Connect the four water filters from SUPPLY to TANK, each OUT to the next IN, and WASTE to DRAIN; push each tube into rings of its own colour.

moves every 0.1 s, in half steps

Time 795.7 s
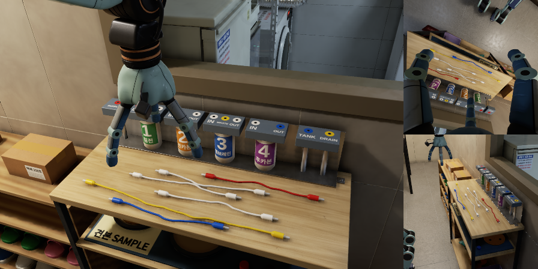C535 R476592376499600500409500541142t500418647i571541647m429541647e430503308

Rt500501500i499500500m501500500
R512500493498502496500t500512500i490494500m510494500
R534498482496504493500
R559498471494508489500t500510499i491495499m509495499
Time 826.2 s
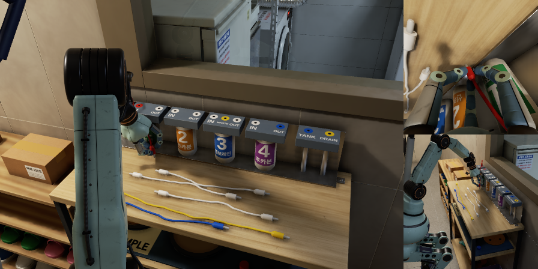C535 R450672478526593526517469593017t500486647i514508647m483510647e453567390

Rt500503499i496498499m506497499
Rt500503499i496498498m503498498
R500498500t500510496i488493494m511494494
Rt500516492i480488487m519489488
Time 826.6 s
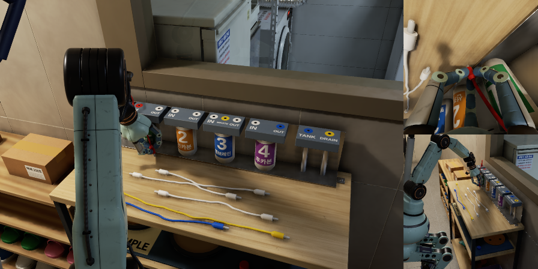C535 R450672478526593526517469593012t500488646i512507646m486508646e453567390

R500496500t500518490i476486484m523487485
R499488498i477487484m522488486
R498480496t500516491i479489486m520489487
R497482495t500515491m519490488
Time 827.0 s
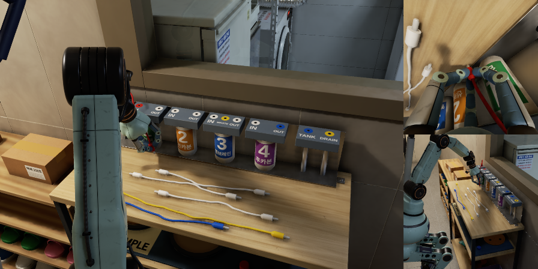C535 R450668477526593527517469593009t500489646i511506646m487507645e453566389

R498490496t500514492i481490487m518491489
Ri481490488
hold
hold
R494476492500502504500
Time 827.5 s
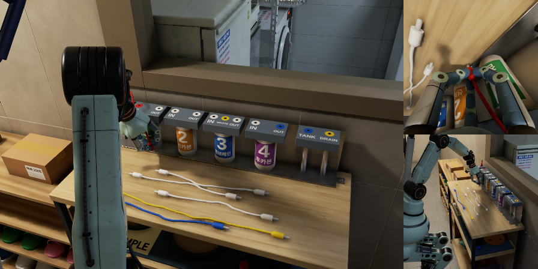C535 R450667477525593526517469594009t500489646i511506646m487507645e453565388

R485450485500506509500
R476424481500508513500
R469408485501510515500
R469398496500508513500
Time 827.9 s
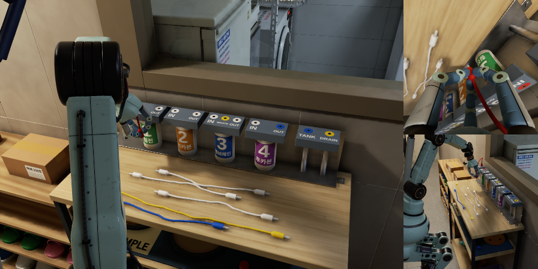C535 R444649474518595526526470592009t500489646i511506646m487507645e455560380

R472400515499506512500
R473406535500506509500
R479416550501504506500
R493448572
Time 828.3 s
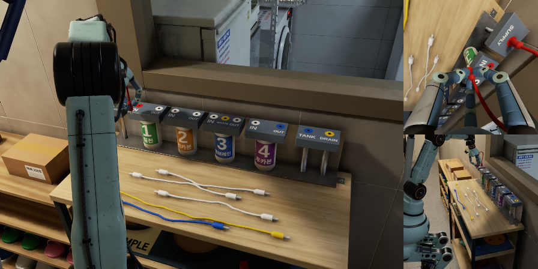C535 R439630482513596526531472591009t500489646i511506646m487507645e454561381

R506480585501502502500i481491488m518492490
R513506577
R515514553
R510512531
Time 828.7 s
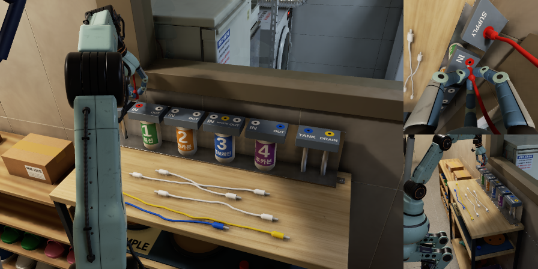C535 R441631497512596525532472591009t500489646i511506646m487507646e451570395

R504508516
Rt500513493
R501502502m518492490
Ri481491488
Rm518493490
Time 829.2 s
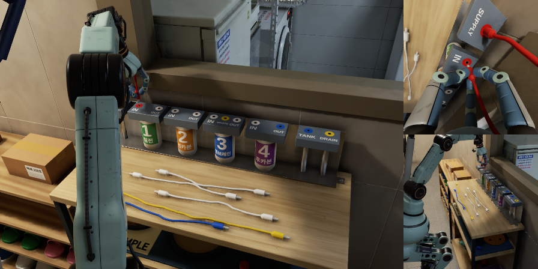C535 R441631498512596526532472590009t500489646i511506646m487507646e451572397

hold
hold
R500506500504500498500
R499514498504500495500
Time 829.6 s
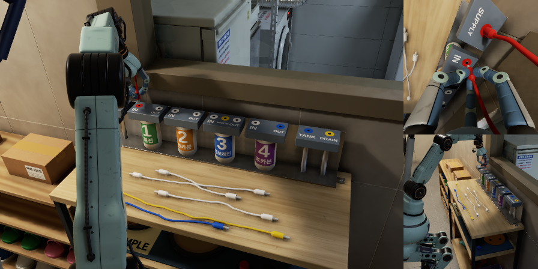C535 R442632498513595527532470590009t500489646i511506646m487508646e451571396

R499516498
R500514500502500499500
R500514500i482492489
R500514500
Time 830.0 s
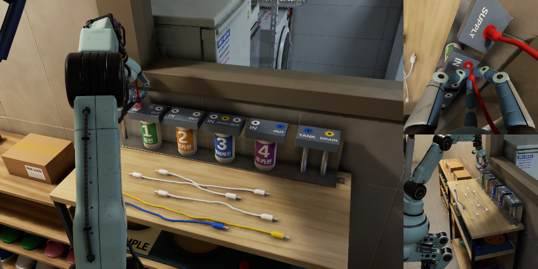C535 R441635498514595528531468590009t500490646i511507646m487508646e451571395

hold
R500506500
hold
hold
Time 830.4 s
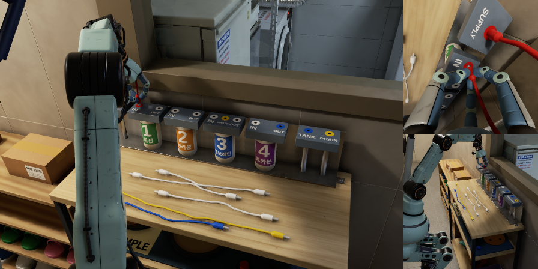C535 R441636498514595529531468590009t500490645i511507646m487508646e451570395

R501512502t499512494m517493491
R501518502
hold
hold
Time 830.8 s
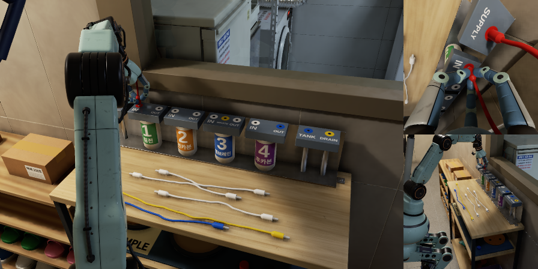C535 R441637498514595529531468589009t500491645i510508646m487509646e451571395

Rt499510494m516493491
Ri483491490
Rt500507496i487494493m512495494
Rt500502499i495498498m504498498
R501504502498500501500t500499500i501500500m499500500
R503502505496500505500t500497500i503501500m498501500
R505500506494500510500t500495500i504502500m496502500
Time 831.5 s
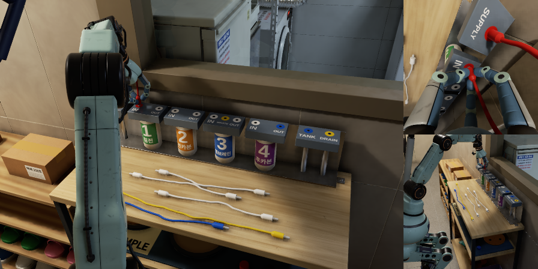C535 R441637498513595527532470590014t500488645i512508646m485509646e451571396

R505500506t500492501i505502500m495503500
R502500504t500492501m498501500
Rt500494501m501499500
Rt500498500
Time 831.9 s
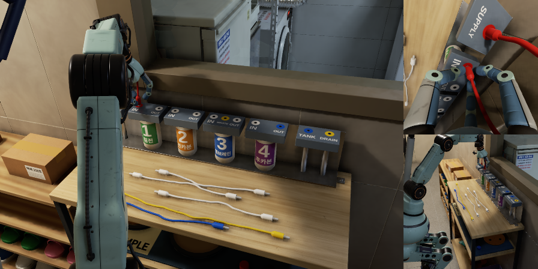C535 R442637499510596526533472590025t500479646i517510646m482511646e452572397

Rt500501500m501499500
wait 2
Rt500504500i496497500m503498500
Rt500504500
Rt500505500m504498500
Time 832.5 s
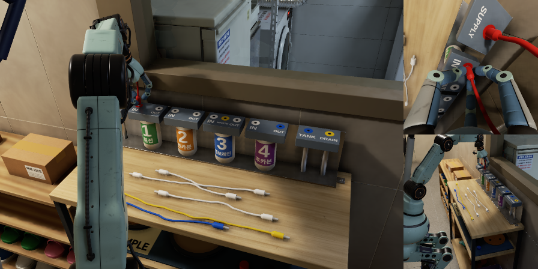C535 R442637499510596526533472590020t500482646i515509647m484509646e452572397

Rt500504500i496497500m504498500
Rt500499500i496498500m504498500
Rt500501500i499499500m502499500
Rt500508496i492496495m508495495
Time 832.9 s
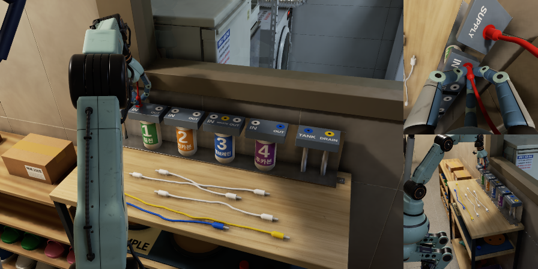C535 R442637499510596526533472590013t500484647i512506647m487508647e452572397

Rt500516492i484491489m516490489
Rt500517491i481489487m519488487
Rt500513493i486492491m515491490
Rm514491491
hold
Rt500513494
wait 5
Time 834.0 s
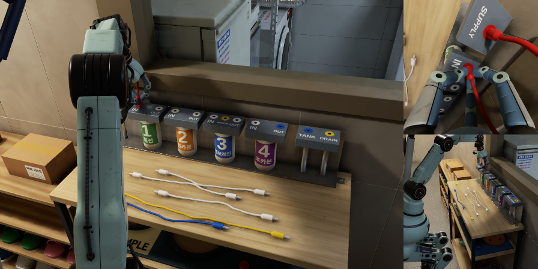C535 R442637499510596526533473590010t500486646i510506645m489507646e452572397

R500488500
R500478500
R500480500t500516492i485491490m517490489
R500490500t500517491i483489488m519488487
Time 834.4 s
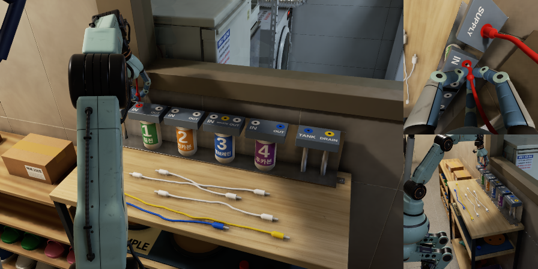C535 R442634499510596526533472590010t500486646i510506645m489507646e452572397

Rt500513493i487492492m514490491
hold
hold
hold
hold
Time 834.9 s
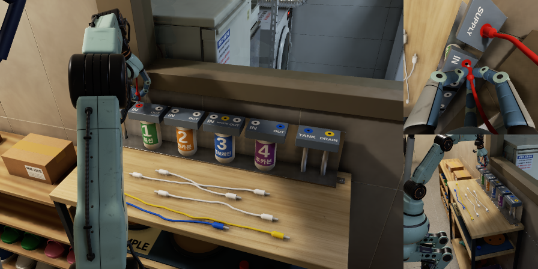C535 R442633499510596526533472590010t500486646i510506645m488507646e452572397

R498500501495500496500
R496498500491500491500
R494500501490500489500
R496502500493500490500
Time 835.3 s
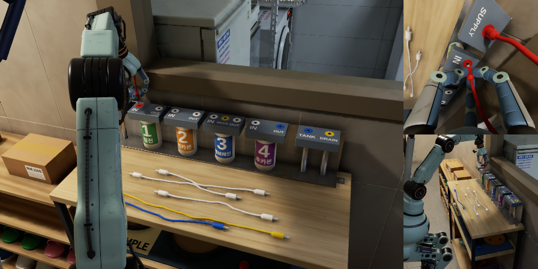C535 R441633499515597520531476592010t500486646i510506645m488507646e449575400

R498506501495500494500i488491492m515490490
R501510502
R501514502
R500516500
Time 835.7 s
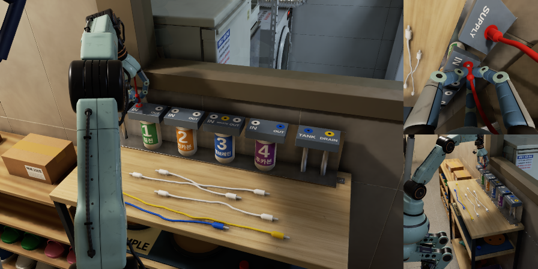C535 R441636499517597519531477592010t500486646i510505645m489507646e448577402

R499516498
R500516500t500514493i487491492m516490490
R501514502t500516491i485490490m518488488
Rt500518490i483489488m520487486
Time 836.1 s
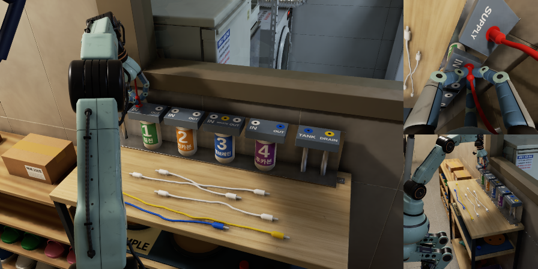C535 R441637499517597519531477592009t500486646i510506645m489507645e449577402

Rt500519489i482488487m521486485
Ri482488488
R500510500t500522487i478486484m525484481
R498516501t500530479i469480472m534479468
R499522503t500531478i468480470m535479466
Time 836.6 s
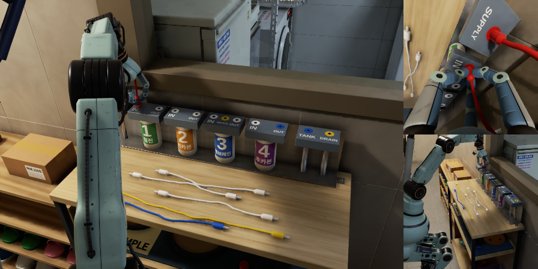C535 R441637498517597519531476592008t500487645i509506645m489507645e449577402

R501528502i468479470m535478466
R501534502
R500538504t500529480i466479468m535479467
R499538503
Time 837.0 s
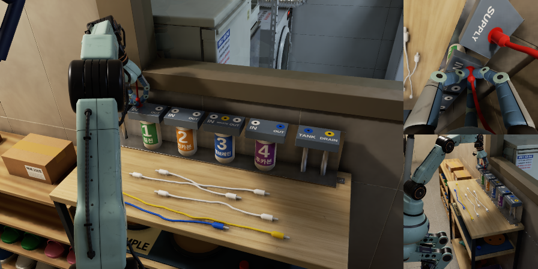C535 R441639498517597520531476592008t500489644i509507644m489508645e449577402

hold
R500538504
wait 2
R500520504
R500506504
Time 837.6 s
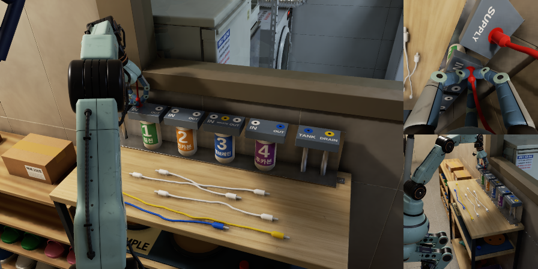C535 R441639498517597520531476592008t500489644i509508644m489509645e449577401

R499498503
R498492501
hold
R500494500
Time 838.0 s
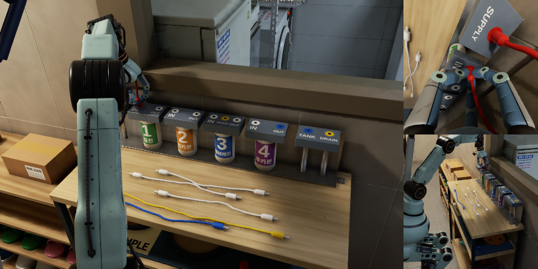C535 R441639499517597518531477592008t500488645i509506644m489507645e449577402

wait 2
R500498500t500516491i480489487m520488487
R500500500t500501500i499500500m501500500
Rt500498500i502501500m498501500
Rt500496499i503502499m497502499
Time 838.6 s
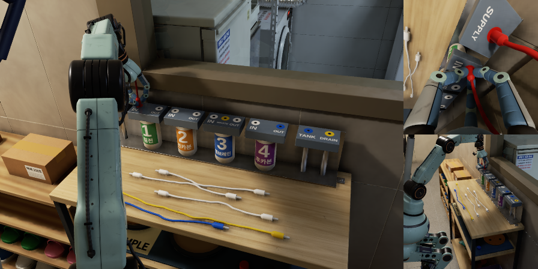C535 R441638499517597519531477592012t500486646i511507646m487509646e449577402

R500498500t500497499i503501499m497502499
R500494500i502501500m498501500
R501486493t500498501i503502501m498501501
R502478483t500497501i504502501m498500501
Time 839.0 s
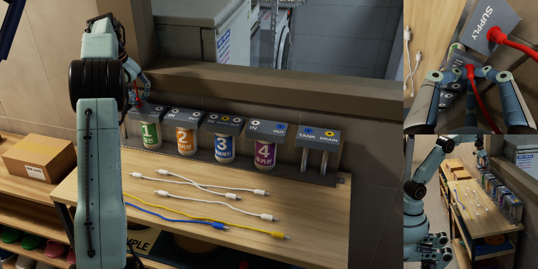C535 R442637498517597519531477592019t500483645i514509645m485510646e449576401

R504468469500506500500t500497501i504501501m498500501
R504466455496512502500i503501501
R499478446494520505500
R493496440492528506500t500499501m499501500
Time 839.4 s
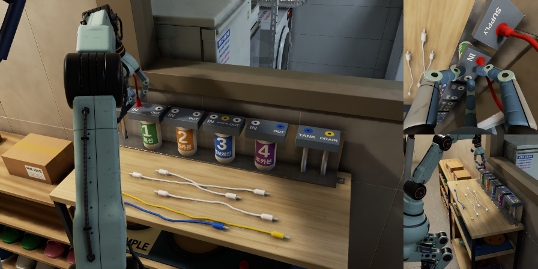C535 R442631489517597515539479590024t500480646i517510646m483510646e450570394

R491504439490532507500
R492506441491534509500
R494508446491534509500
R495510453491532509500
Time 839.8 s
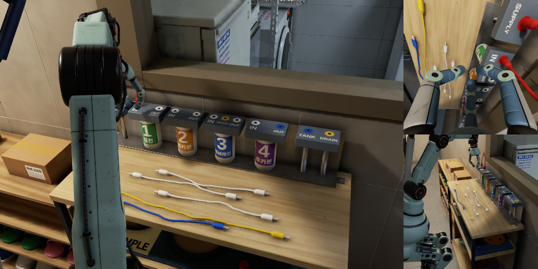C535 R440632475513599505562487578025t500479647i518510646m482511646e452565388

R499516460494532510500
R504520464497534511500
R505522470498534513500
R506526477498532513500
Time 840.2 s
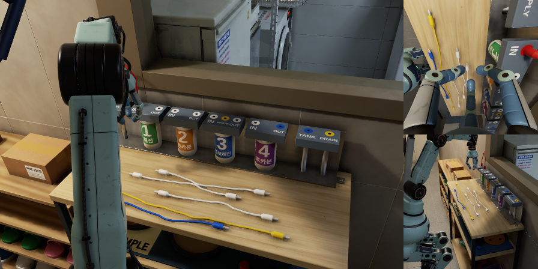C535 R440636467506600500580495560025t500479647i518510646m482511646e455562383

R508526480498532513500
R508526480498532513500
R509526479499532512500
R509528479499534512500
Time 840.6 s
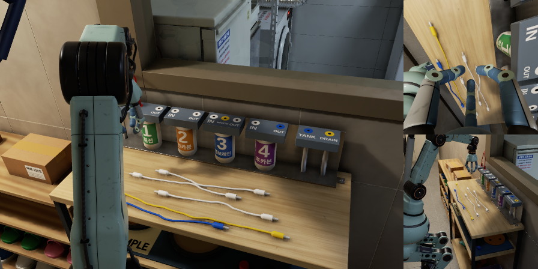C535 R442642463496600498592504538025t500479647i518510646m482511646e457560380

R509528479499532512500
R508526480499532512500
R508526480499532512500
R509528479498532513500
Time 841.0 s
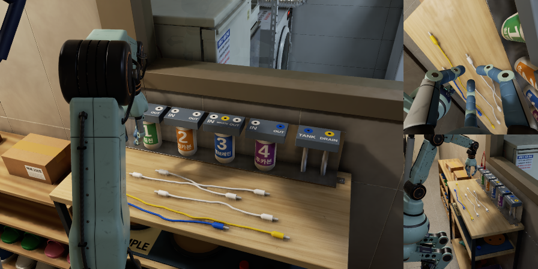C535 R443647459488599499598512517025t500479647i518510646m482511646e459558376

R509526479499532512500
R508526477499532512500
R508528477500534513500
R509530482500534513500
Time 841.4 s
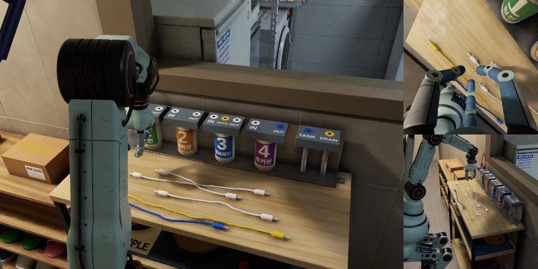C535 R445653454479598503597521492025t500479647i518510646m482511646e461557372

R507540487499530512500
R508552494500528509500
R508554503501522506500
R506550508503516505500
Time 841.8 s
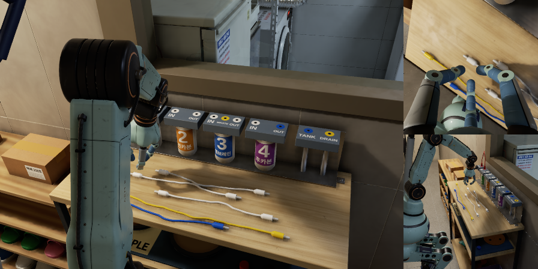C535 R446663452473596508591529470025t500479647i518510646m482511646e462557373

R502532508
R500516504501504502500
R501506502
hold
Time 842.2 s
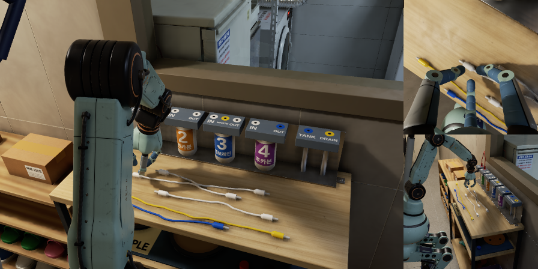C535 R447669453471595511588531465025t500479647i518510646m482511646e462559376

hold
hold
hold
R493516499499494498500
R487532498501488497500
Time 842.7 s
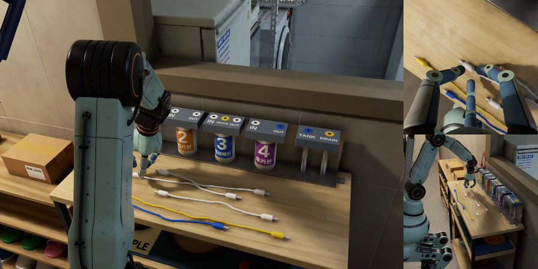C535 R446671453471595510590530468025t500479647i518510646m482511646e462559377

R490532498
R495524498
R497516499
R498514501
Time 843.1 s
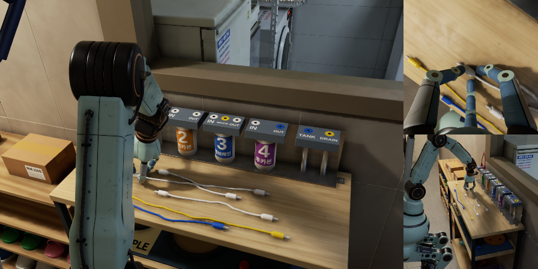C535 R445676453472595510591530470025t500479647i518510646m482511646e462561380

hold
R500508500
R496508502t500499500
R495508503
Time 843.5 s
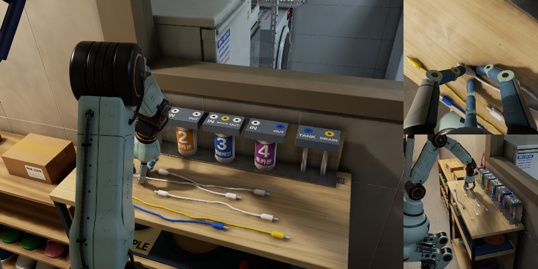C535 R444677453471595510590531470025t500480646i518510646m482511646e462561380

R493508504
R492506502
Rt500497502
Rt500496502
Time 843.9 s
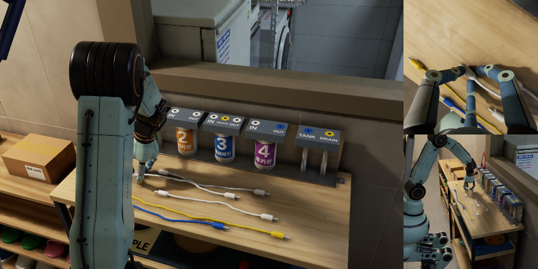C535 R443677453471595510590531470025t500480645i518510646m482511646e462561381

hold
Rt500497502
Ri497498500m504497500
Rt500498501
R496504502i497498500m504497500
